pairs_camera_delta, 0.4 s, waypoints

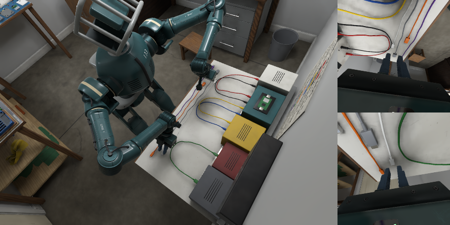R -32 192 986, -13 78 62, 82 43 -38, 20. L 220 -193 1053, 40 8 91, -81 -43 40, 19. Base. Camera 982, -15 -48 -86

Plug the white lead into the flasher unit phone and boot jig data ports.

R: position x=+7 y=+8 z=+27 rotation rx=+0.4 ry=+1.1 rz=+1.6 | L: position x=+0 y=+0 z=+0 rotation rx=+0.1 ry=+0.0 rz=+0.1 | base forward=+0 left=+0 turn_left=+0.0
